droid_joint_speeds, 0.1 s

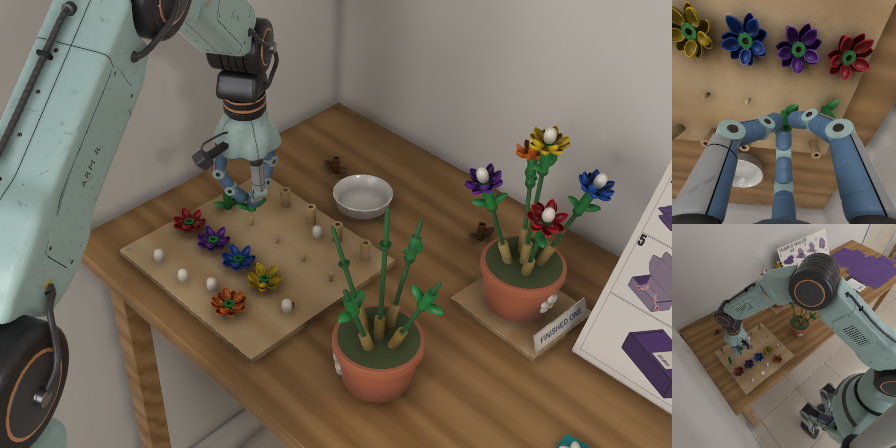R joints -28 40 86 -7 46 -36, 486 264 853, 1 0 -100, 38 93 0, 7, tips 0 -10 146, 12 7 146, -10 5 146. Torso joints 248. Base. Camera -164 -547 1658, 55 54 -64, 71 -71 2

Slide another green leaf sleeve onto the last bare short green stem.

[0.03, -0.43, 0.39, -0.20, 0.01, 0.70, 1.00, 0.000, 0.000, 0.000, 0.000, 0.000, 0.000, 0.000, 0.000, 0.000, 0.000, 0.000, 0.000, 0.00]
